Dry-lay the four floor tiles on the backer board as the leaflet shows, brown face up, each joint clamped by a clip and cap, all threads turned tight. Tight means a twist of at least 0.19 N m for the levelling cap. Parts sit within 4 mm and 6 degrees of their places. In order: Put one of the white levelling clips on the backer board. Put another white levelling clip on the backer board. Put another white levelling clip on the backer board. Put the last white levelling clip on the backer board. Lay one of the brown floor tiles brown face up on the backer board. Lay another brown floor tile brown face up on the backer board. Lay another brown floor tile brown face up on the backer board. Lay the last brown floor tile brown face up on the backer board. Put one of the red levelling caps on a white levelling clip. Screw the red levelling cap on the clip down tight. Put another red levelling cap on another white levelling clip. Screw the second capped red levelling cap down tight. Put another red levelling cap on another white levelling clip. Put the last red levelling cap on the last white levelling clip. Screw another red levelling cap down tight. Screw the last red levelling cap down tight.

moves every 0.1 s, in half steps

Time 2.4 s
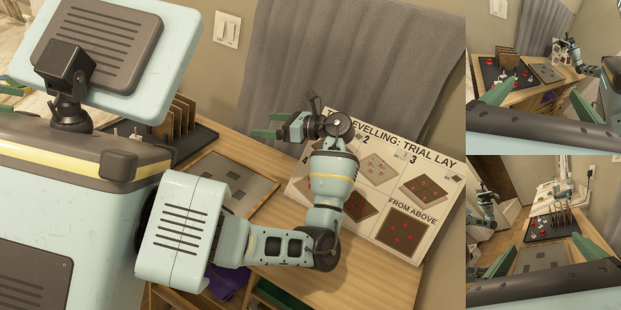C536 R539632474415530544547504588110e569663390 L383626456595523522525488404110e326685416

hold
R500494500e503490496 L500494500e495492495
R500480500e508470489 L500480500e484476485
R500462498502500500500e510450486 L500464498502500500500e481456481
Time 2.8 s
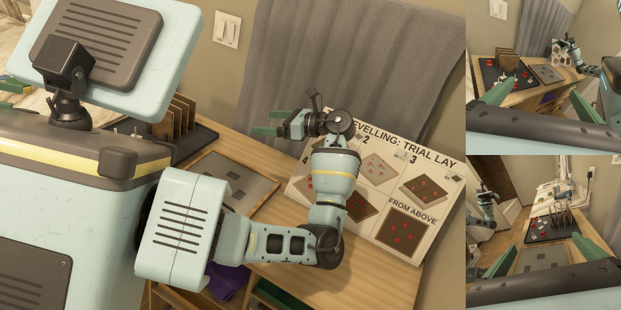C536 R539630474415530544547504588110e570660389 L383624456595523522525488404110e324682415

R500448498e510440487 L498452498e481446483
R500440498e508434491 L498444498e478438488
R498444500e505438493 L500446500e481440491
R500452500e503444492 L500452500e490448488
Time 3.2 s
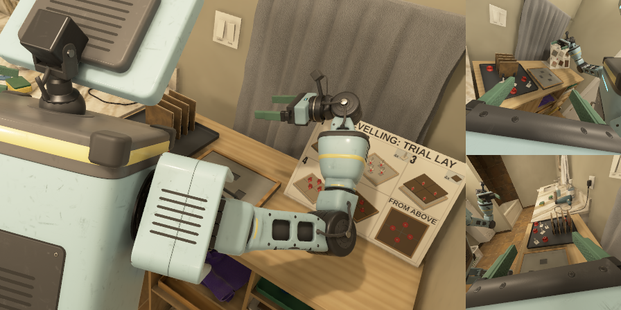C536 R539617473415530544547503588110e572646387 L383611456595523522525488404110e319669413

R500460500e499448492 L500458500e494452485
R500462500e500446490 L500460500e493452483
R500472502e498450488 L500470502e496456477
R502492502498500500500e498466489 L499488504e498472475
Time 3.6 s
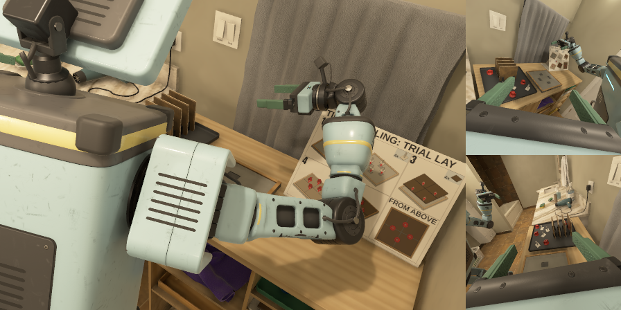C536 R539610473415530544547503588110e572634385 L383604456595523522525488404110e318659409

R500504502e499486494 L502500502498500500500e499488484
R500506502
L500498500
hold
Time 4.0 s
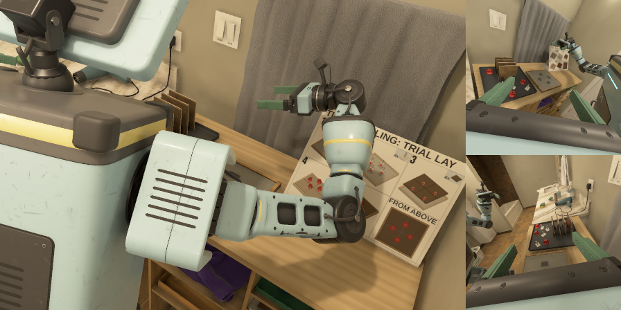C536 R539611474415530544547504588110e572633384 L383604456595523521525487404110e318658407

hold
B500501497
B499503490
B497507479
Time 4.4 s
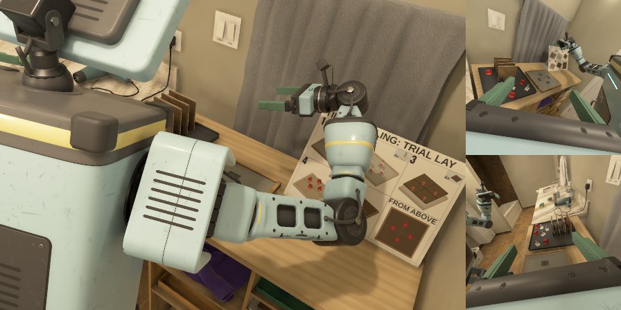C536 R540610473416530545548504587110e571633382 L384604457595523520524487404110e318657408

B496511468
B495514457
B494517448
B493519440
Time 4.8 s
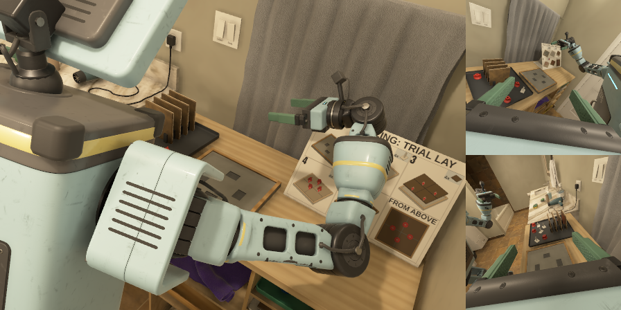C536 R549610455423530557561504579110e567633364 L392604462597523506509487401110e319657422

B493521433
B493523428
B492525425
B492525422
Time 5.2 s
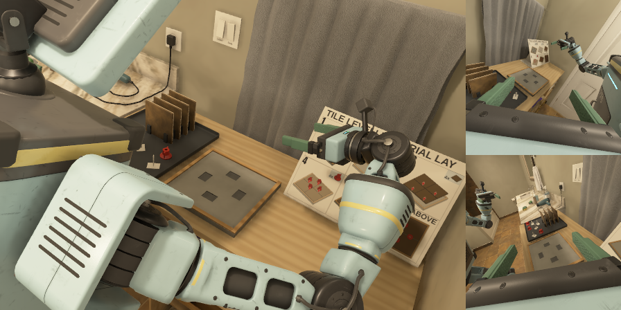C536 R556610431436530570575504566110e555633335 L403604468597523487490487401110e325657445

B492525421
B492525423
B492524427
B492522431
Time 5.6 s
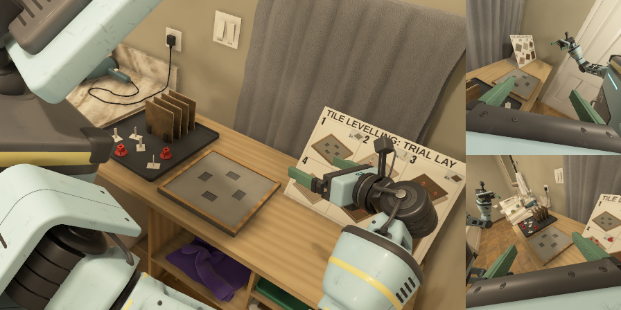C536 R558610397456530585589504545110e535633307 L420604472590523463465487407110e337657467

B493520437
B494518444
B495515453
B496512462
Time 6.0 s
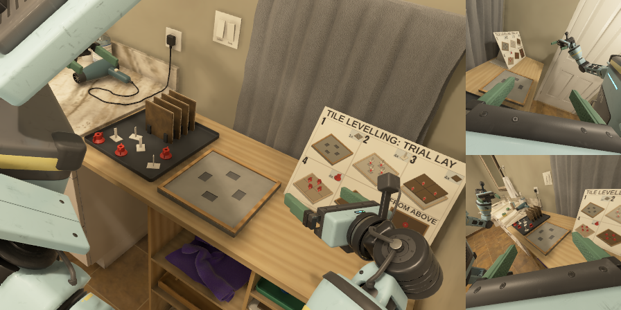C536 R555610376471530591595504530110e516633290 L431604473583523449450487414110e349657482

B497509473
B498505484
hold
hold
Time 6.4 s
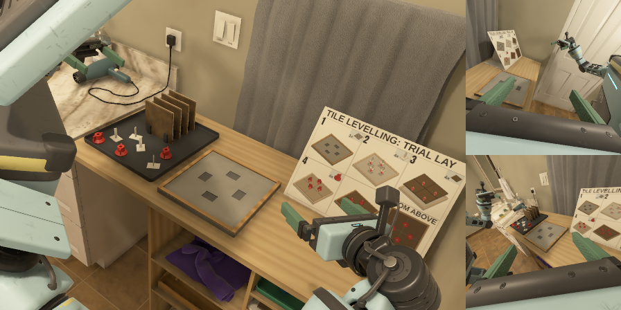C536 R553610371474530592597504526110e510633285 L433604472581523445447487416110e353657486

hold
hold
hold
hold
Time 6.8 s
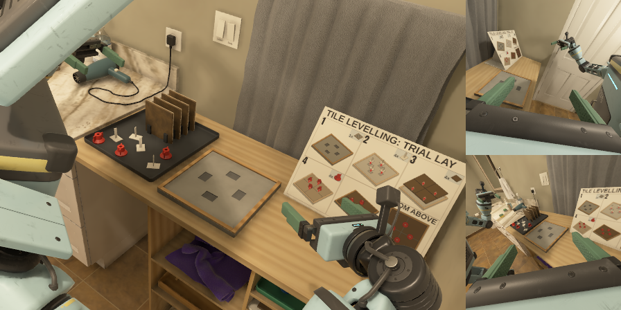C536 R553610371474530592596504526110e510633285 L433604472581523446447488416110e353657486

L502500498
L505500497
L509500495500502502500
L513502494501504504500e511494510
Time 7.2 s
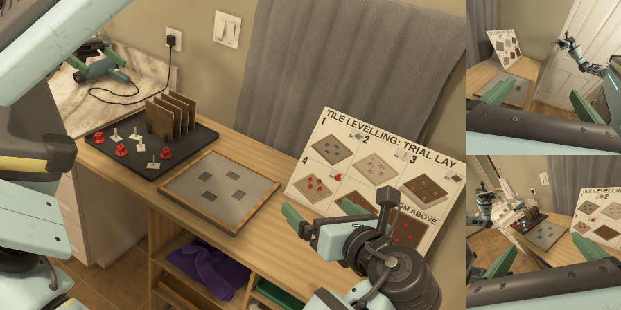C536 R553610371474530592597504526110e510633285 L434604472580523445447487416110e353657487

L515502492501504504500e514494512
L520502489501504504500e514492512
L524502488501504506500e515488517
L527502486501504506500e517486517
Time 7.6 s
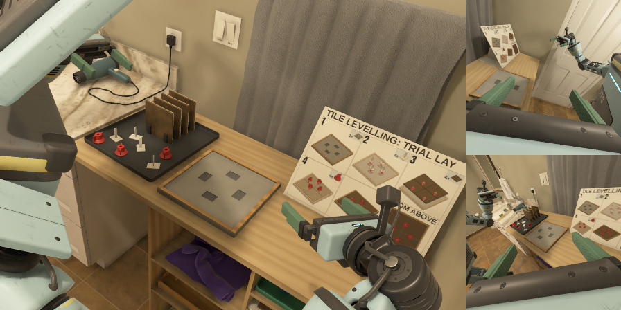C536 R553610371474530592597504526110e510632286 L439604469578527443444486418110e357655490

L529506483503504509500e519486519
L532506481503504509500e521482520
L532508479505504509500e521480522
L534512479504504511500e523476522
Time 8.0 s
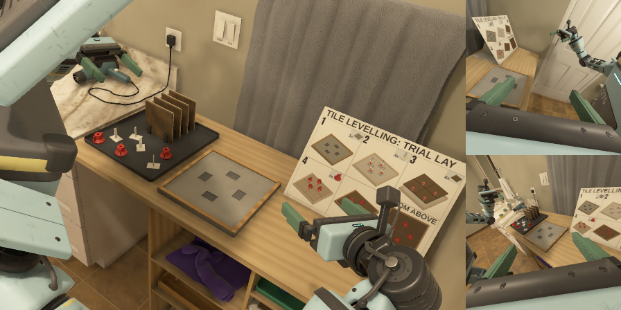C536 R553610371474530592597504526110e510632285 L446606465573534441442484420110e361651494

L534514479506504513500e522474524
L534516479506502513500
L534518479508502513500
L532522481508500513500
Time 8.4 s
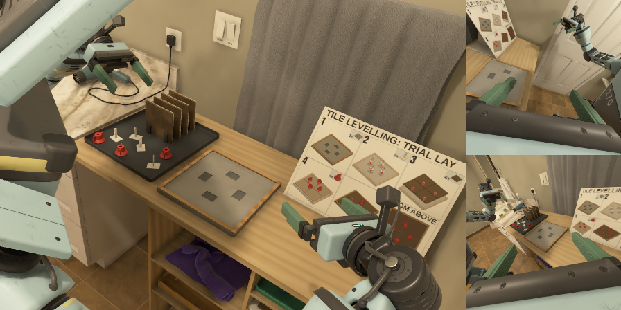C536 R553610371474530592597504526110e510632286 L454610460568545441443482420110e366644500

L531526483510498514500e517466521
L529528484510498516500e513460522
L526530488510496516500e513458520
L523536494512494516500e511460518
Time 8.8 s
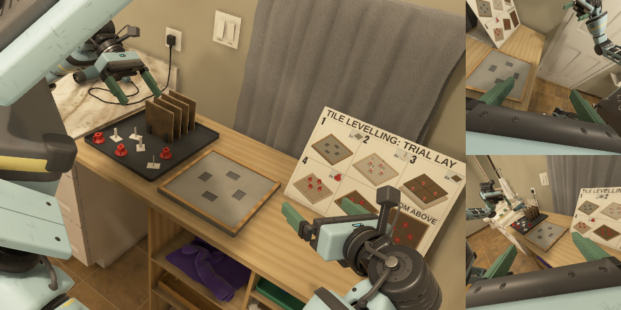C536 R553610371474530592597504526110e510632286 L460617457563557447447481418110e370636504

L523538498512494516500e509460518
L520538503512492516500e505458517
L515540509514490516500e502458514
L512542512514490514500e500460512
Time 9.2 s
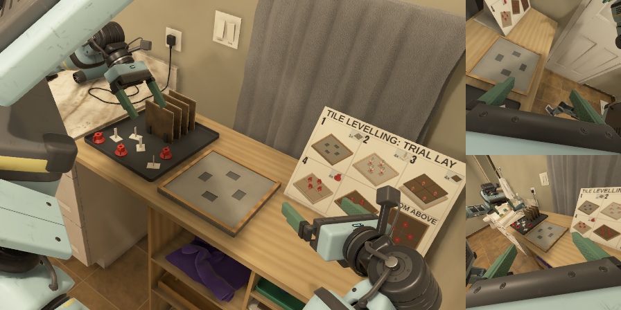C536 R553610371474530592596504526110e510633286 L464625458558568455453482413110e371627508

L509542518514490514500e496460512
L505544521512488514500e494462509
L502542527512486514500e490464509
L499542530512486512500e489466506
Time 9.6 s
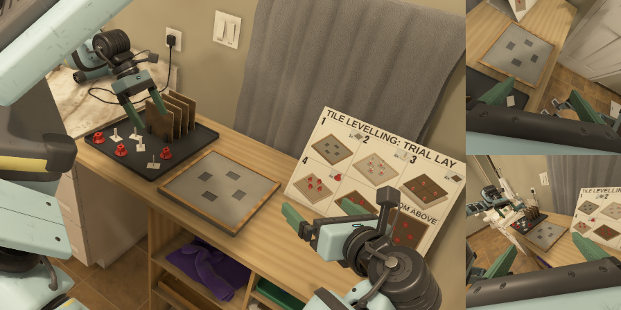C536 R553610371474530592597504526110e510632286 L465635463553579468464487407110e370619510

L496538534512486512500e487468506
L492538535510484512500e487470504
L492536535509484510500e485472504
L490534535509486510500e483476503
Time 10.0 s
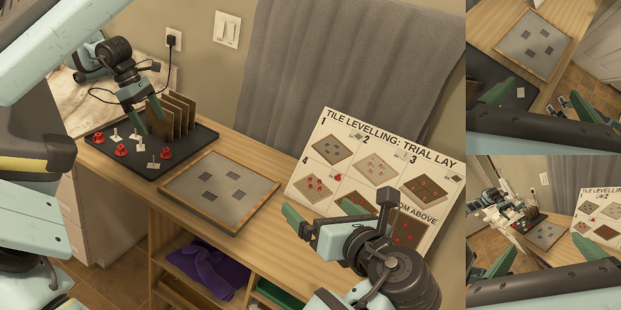C536 R553610371474530592596504526110e510633286 L464644471549585480476491403110e367612511

L488532537509486510500e486478502
L486530534509486508500e482480501
L485528532507488507500e484484499
L485524530505490507500e484486499
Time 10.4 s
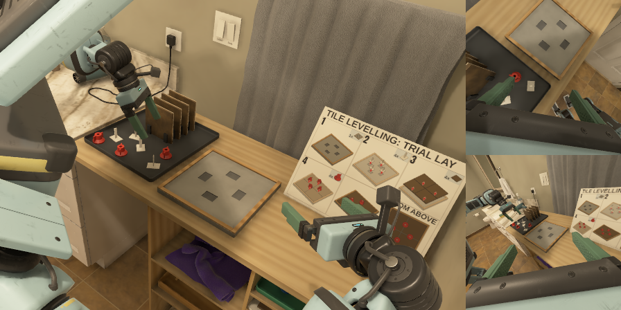C536 R553610371474530592597504526110e510632285 L461650478546588490486496401110e364608511

L487522530505490505500e484488499
L488518526505490505500e486490500
R500500500 L489516520505490505500e490492500
L489514518504492503500e490492498
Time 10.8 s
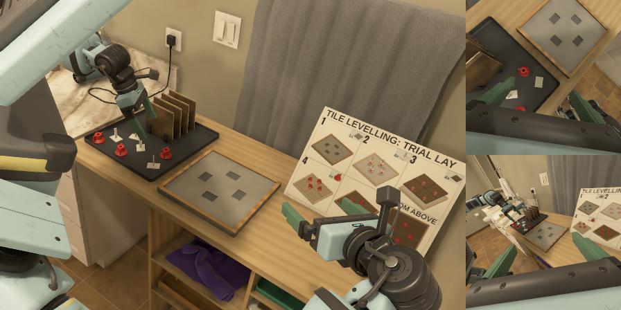C536 R553610371474530592597504526110e510632285 L459654483543590496493499400110e362606511

L490512514502494502500e490494498
L492508511502496502500
L495506507
L497504504
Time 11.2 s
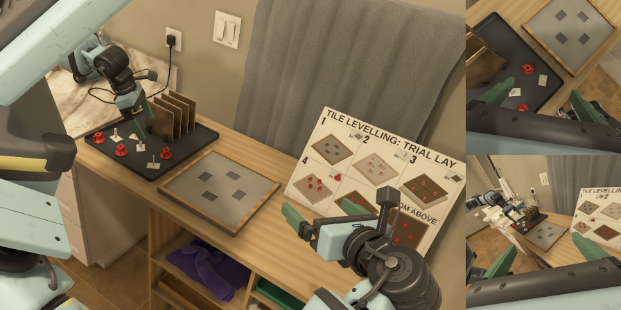C536 R553610371474530592597504526110e510632285 L457656485542591498496500400110e360605510

L500502502500498500500
hold
hold
hold
L498506500
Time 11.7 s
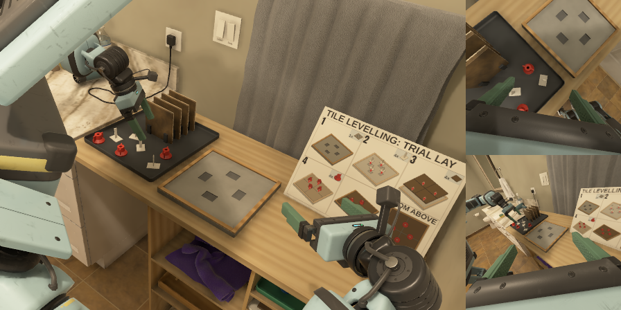C536 R553610371474530592597504526110e510632285 L457656486542591498496500400110e360605510

L496514499502502500460
L498528500502502500460
L502536500500500500460
L502526500500500500460
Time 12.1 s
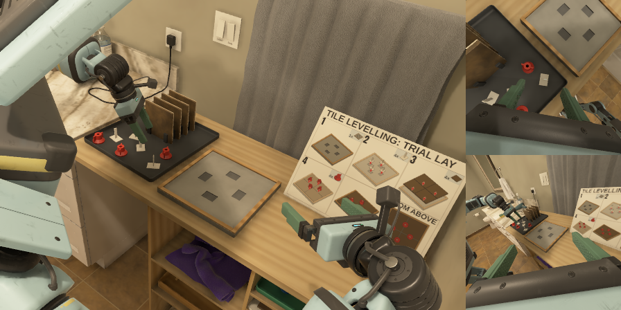C536 R553610371474530592597504526110e510632285 L457662486542591499496500400064e360607510

L502508500500500500461
L500500500
L500500500
L500504500500500500496
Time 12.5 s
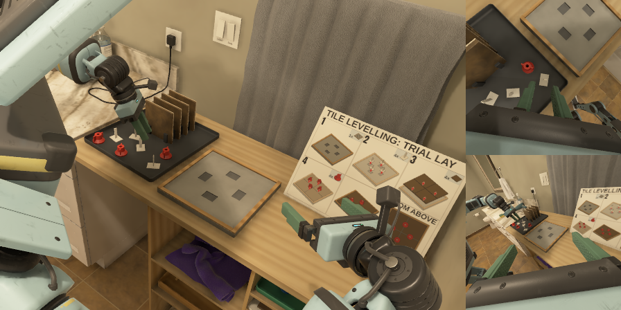C536 R553610371474530592597504526110e510632285 L457662486542591499496500400028e360607510

L505520497500498500500
L509540495500496500500
L511560492500494500500
L514572490500492500500e528522503
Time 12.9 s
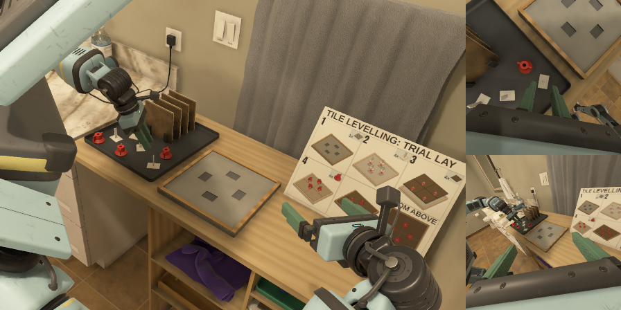C536 R553610371474530592597504526110e510632285 L459673484542591500499500400029e363610511

L513566492500494500500e528518503
L515550496
L512536498
L510526500
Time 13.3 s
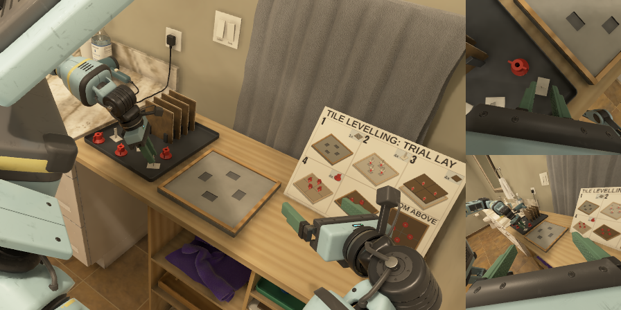C536 R553610371474530592597504526110e510633286 L462683483542591501501500400029e369614511

L506514499
hold
hold
L500500500500500500472
hold
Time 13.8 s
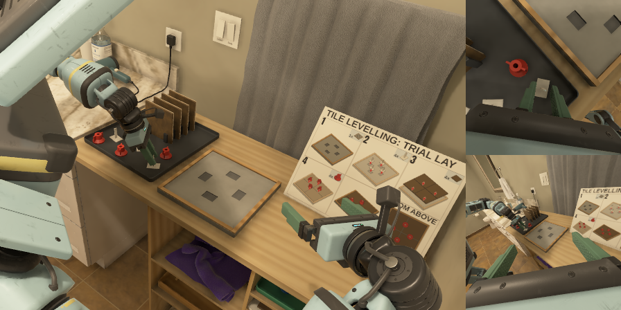C536 R553610371474530592597504526110e510633285 L462684483542591501501500400029e370615511

hold
hold
hold
hold
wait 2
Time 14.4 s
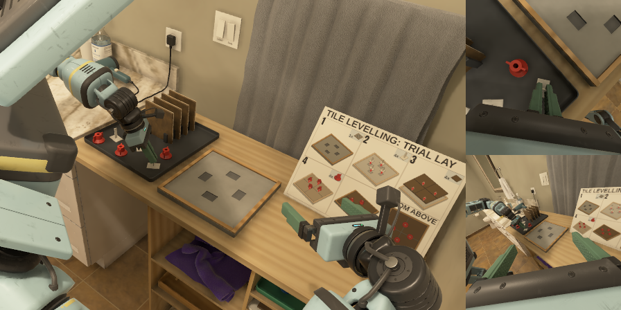C536 R553610371474530592597504526110e510633285 L462684483542591501501500400007e370615511

L505478497500502500500
L514456490500506500500
L543446471500516500500
L571446449500526500500
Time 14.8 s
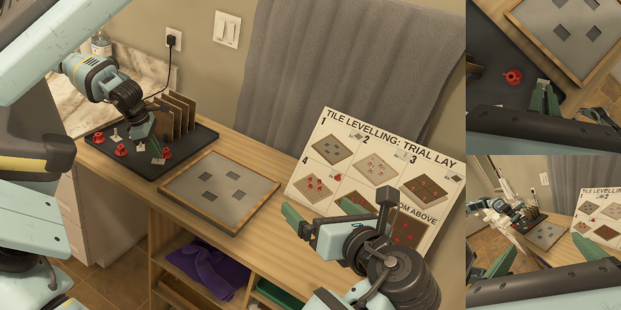C536 R553610371474530592597504526110e510633286 L469675479542591497493500400007e373613511

L589454438500534500500e600494496
L596466433500538500500e609494490
L598478431500538500500e613498480
L597486429500538498500e610502469
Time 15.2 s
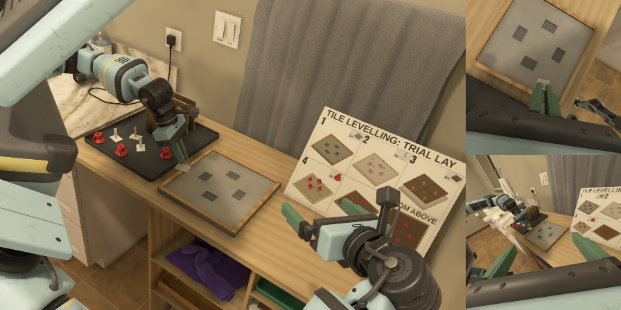C536 R553610371474530592596504526110e510633286 L487669466540591487468500405007e397613509

L597498431500536498500
L592514436500532500500
L564528454500522500500
L537532474500512498500
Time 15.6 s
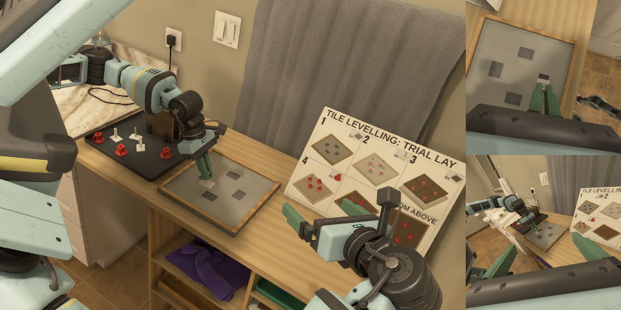C536 R554610371474530592597504526110e510632286 L506672452535591478446500416007e417615500

L513524492500506498500
hold
hold
hold
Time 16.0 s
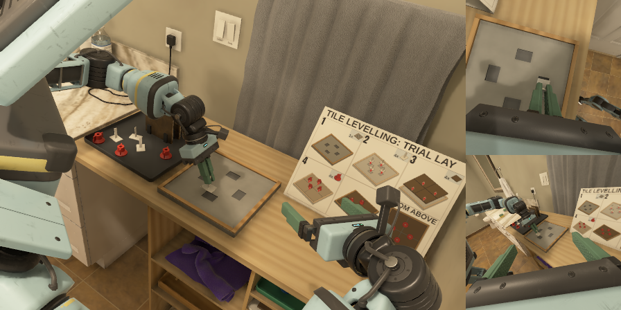C536 R553610371474530592597504526110e510632286 L507674452536591477445501417007e419617499

L505522497494500513500
L509540493490502523500
L509536493493502517500
L504520499
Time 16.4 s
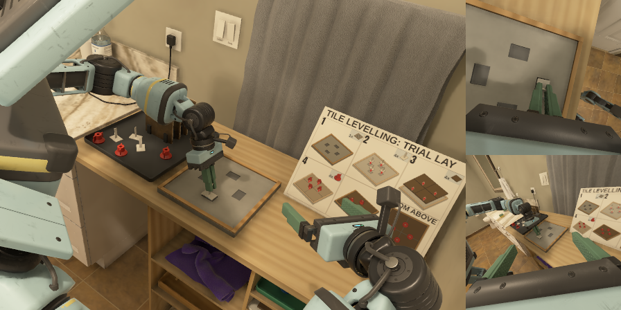C536 R554610371474530592597504526110e510633285 L509680451525593472444490417007e424620495

L500510500
L500506500
L504504501
L506504501502500498500
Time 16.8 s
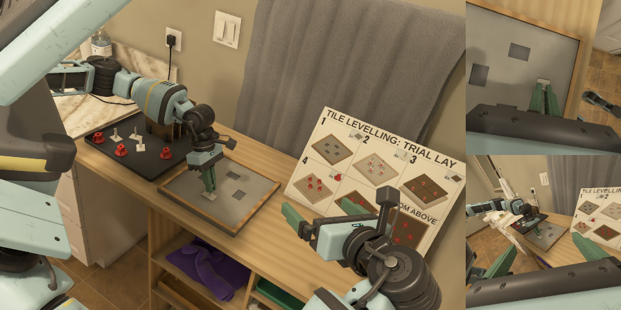C536 R553610371474530592597504526110e510632286 L509681451525593472444490417007e424620495

L502508500506500489500
L498508500508500479500
L496506499505500485500
hold
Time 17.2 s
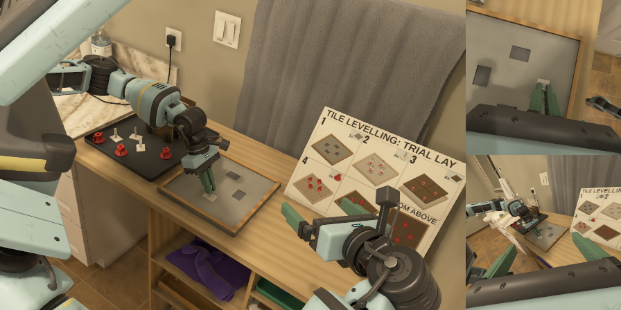C536 R553610371474530592597504526110e510633285 L509682450535591476444500417007e421621497

L500504500
hold
L500504500500500500515
hold
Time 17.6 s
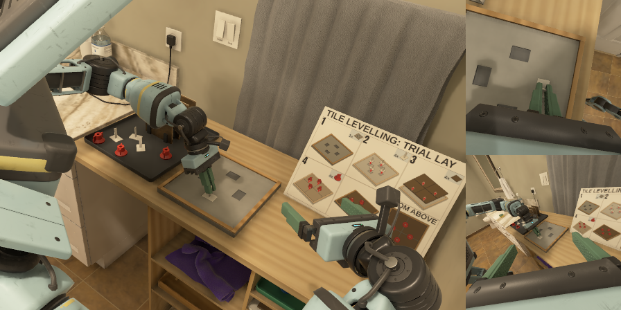C536 R553610371474530592597504526110e510632286 L509682450535591476444499417014e421621497

hold
hold
L500496502
L493478505502498500500
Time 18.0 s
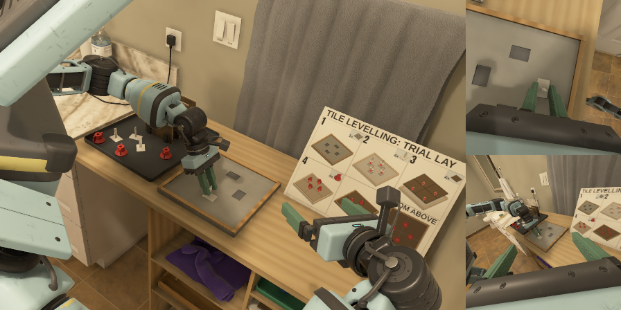C536 R553610371474530592597504526110e510632285 L509682450534591476444499417022e421621497

L483460515502492500506
L455452537502480502500e458464534
L427452561503468507500
L413458575503460509500
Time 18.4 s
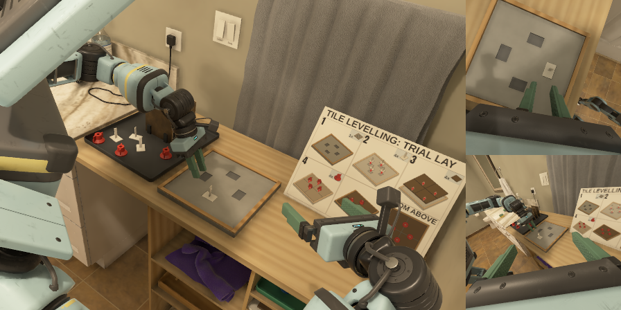C536 R553610371474530592596504526110e510633286 L497672460535592484460500408028e412615503

L408468578502454511500
L408476578502452512500
L406480580502452512500
L404484581500454510500e406476519
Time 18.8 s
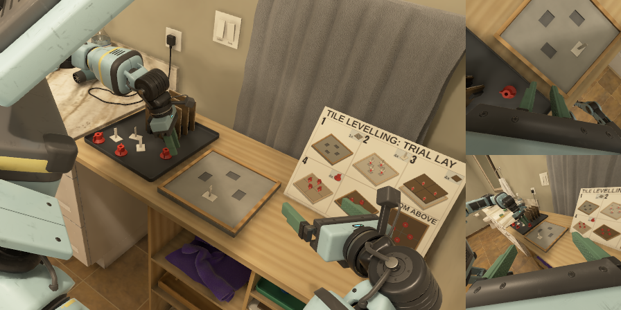C536 R553610371474530592597504526110e510633285 L477666477531595498494500400028e392610510

L404488581500460510500
L404492581501470508500
L404498577499482504500
L406506578
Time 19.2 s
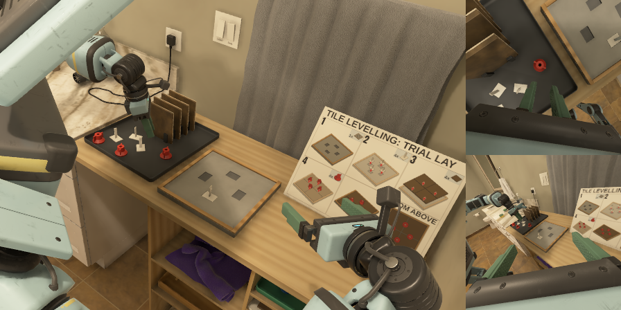C536 R553610371474530592597504526110e510633285 L458665493527596503513500401028e369606512

L413514573500498502500
L438524555
L464530535
L485520516
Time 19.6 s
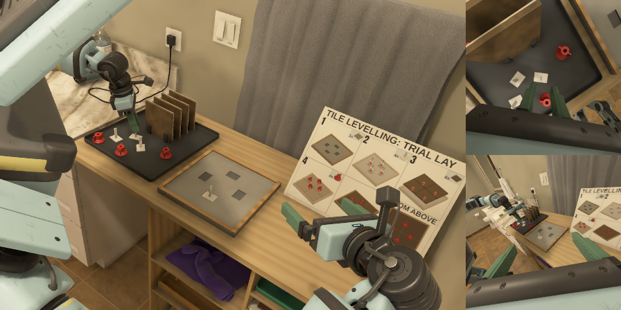C536 R553610371474530592597504526110e510633285 L445669505527596503514499401028e353606509

hold
hold
hold
L506524501502496500496
L510546502502490500500
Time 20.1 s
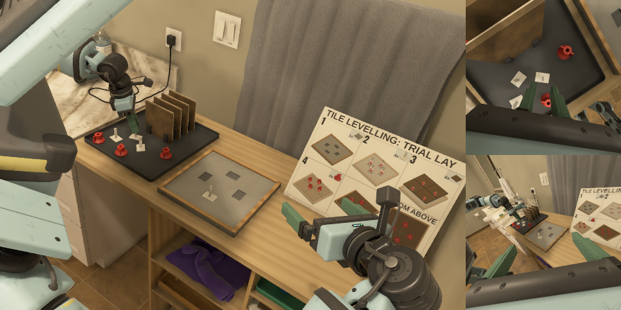C536 R553610371474530592597504526110e510632286 L444672506527596504515500401027e354606509

L510556502500488500500
L512554502500492500500
L510546502500496500500e524510504
L508532501e516504503
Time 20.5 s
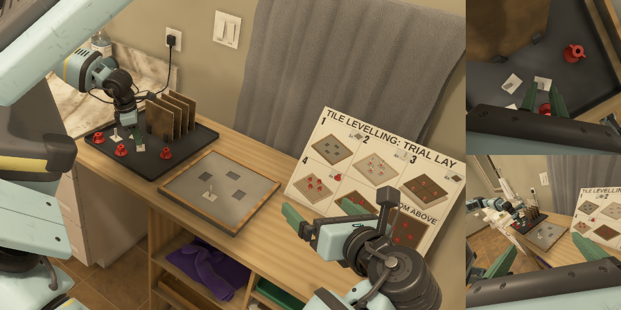C536 R553610371474530592597504526110e510632285 L447683506526596505521500402024e358609510

hold
L500504500
hold
L498500500500500500476
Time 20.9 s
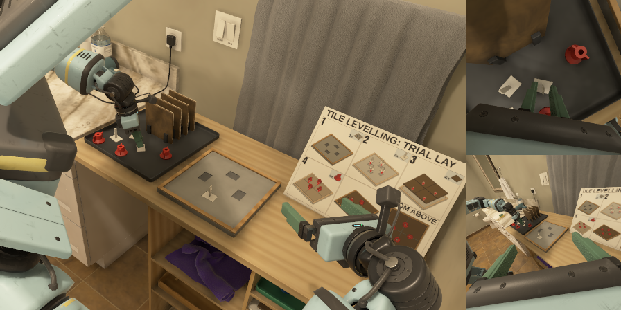C536 R553610371474530592597504526110e510632285 L447685506526596506522500402024e359610510

hold
L500500500
hold
hold
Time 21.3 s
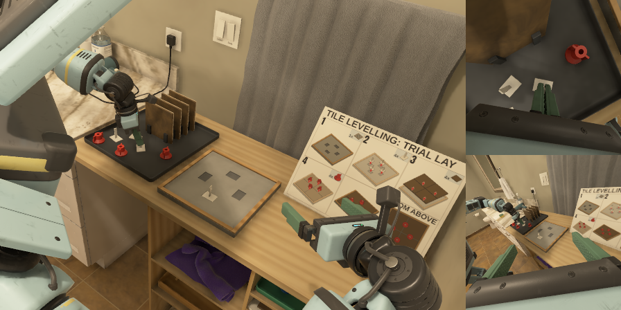C536 R553610371474530592597504526110e510632285 L447685506526596506522500402002e359610510

hold
L511478494500504500500
L527456484500508500500
L561450463500516500500
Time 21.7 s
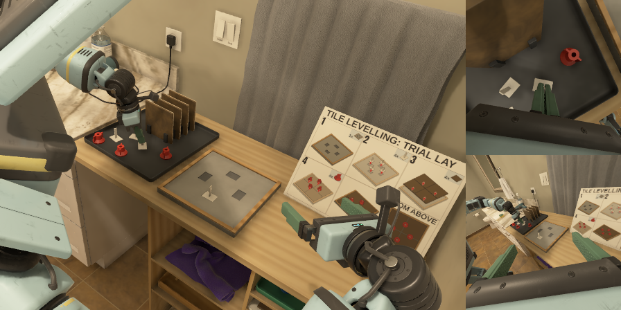C536 R553610371474530592597504526110e510632285 L449682505526596505520500402001e361609510

L595454443500524500500
L610464433500528500500e614500507
L613472431500532500500
L613478431500534500500
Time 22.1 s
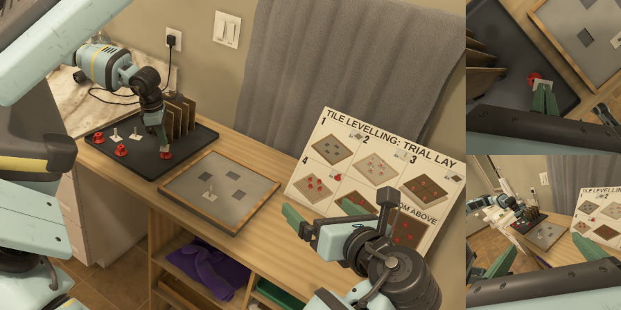C536 R554610371474530592597504526110e510633286 L469673493527596500501500400001e383609512

L613484429500536500500
L613488427500538500500
L613492429500538500500e616500458
L613494431500536498500e614498448
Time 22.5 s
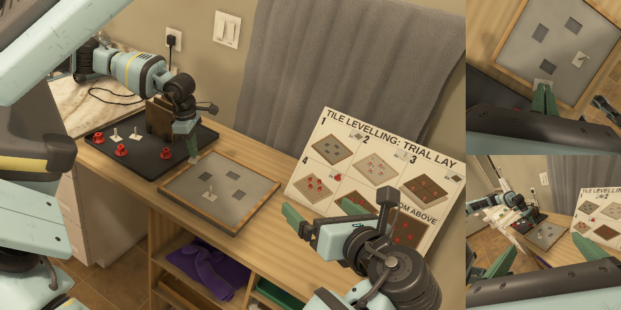C536 R553610371474530592597504526110e510633286 L497670476525597492470499405001e410610505

L613500431500534498500
L611508429500532498500
L604518434500528498500
L581528450502520498500
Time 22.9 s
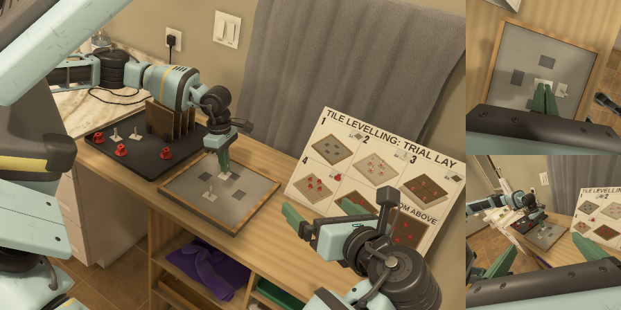C536 R553610371474530592597504526110e510632286 L518671462523596486450500413001e434612488

L552534470502512500500
L524522488
L506508499500500498500
hold
